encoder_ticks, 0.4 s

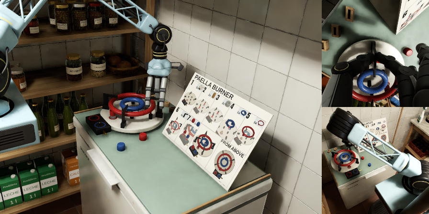R joints -48 60 -50 92 46 54 120, 759 167 997, -2 -11 -99, -73 -68 9, 0, tips 0 -13 176, 30 97 176, 0 11 178, -30 95 176. Torso joints 651. Base. Camera 20 -906 1623, 51 73 -46, 83 -55 5
1507,2733,1480,3090,2572,2663,3415,0,0,-13,176,30,97,176,0,11,178,-30,95,176,651,0,0,2048

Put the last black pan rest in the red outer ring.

1508,2736,1482,3089,2573,2660,3414,1,0,-2,171,30,97,176,0,-7,170,-30,96,176,651,0,0,2048
